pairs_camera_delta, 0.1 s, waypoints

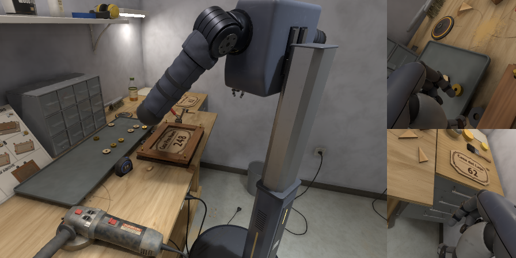R 293 -222 1420, -4 89 45, -79 -30 53, 18, tips 15 24 125, 15 69 126, 6 44 74, -9 40 66, -21 39 60. L -228 -52 1179, -5 91 42, 70 33 -63, 19, tips 16 -22 124, 16 -69 125, 6 -43 73, -10 -40 65, -21 -39 59. Base. Camera 586, 4 -89 -45

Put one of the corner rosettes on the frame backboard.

R: position x=+0 y=+0 z=+0 rotation rx=+0.0 ry=+0.0 rz=-0.2 grip=+1 thumb thumb_x=+0 thumb_y=+0 thumb_z=+0 index index_x=+0 index_y=-1 index_z=+0 middle middle_x=+0 middle_y=+0 middle_z=+0 little little_x=+1 little_y=+0 little_z=-2 | L: position x=-67 y=-9 z=+29 rotation rx=+0.5 ry=+8.6 rz=+3.4 grip=+8 thumb thumb_x=-1 thumb_y=+4 thumb_z=+1 index index_x=-1 index_y=-7 index_z=+1 middle middle_x=+0 middle_y=+0 middle_z=+1 ring ring_x=+0 ring_y=+0 ring_z=+1 little little_x=+0 little_y=+0 little_z=+1 | base forward=+0 left=+0 turn_left=+0.0
